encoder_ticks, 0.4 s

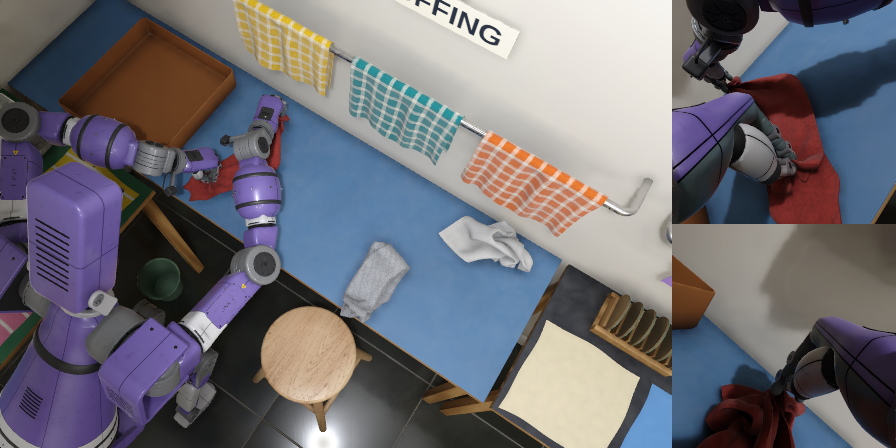R joints 109 6 -56 59 26 -46 32, 796 51 828, 44 16 -88, 83 30 47, 0, tips 10 53 121, 20 40 121, 4 56 128, -13 47 122. L joints 144 45 -106 119 65 -58 60, 546 73 804, 1 0 -100, -91 41 -1, 0, tips 15 -39 125, 21 -51 126, 5 -49 125, -13 -46 122. Torso joints 217. Base. Camera 209 -551 2126, 30 19 -93, 57 -82 1
3288,2115,1411,2725,2345,1528,2408,0,10,53,121,20,40,121,4,56,128,-13,47,122,3690,2555,845,3399,2791,1386,2729,0,15,-39,125,21,-51,126,5,-49,125,-13,-46,122,217,0,0,2048

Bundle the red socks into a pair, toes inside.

3287,2115,1411,2725,2343,1528,2410,0,19,80,105,18,28,114,5,40,119,-13,47,122,3687,2556,845,3400,2786,1384,2737,0,21,-78,103,19,-27,114,5,-39,119,-13,-46,122,217,0,0,2048
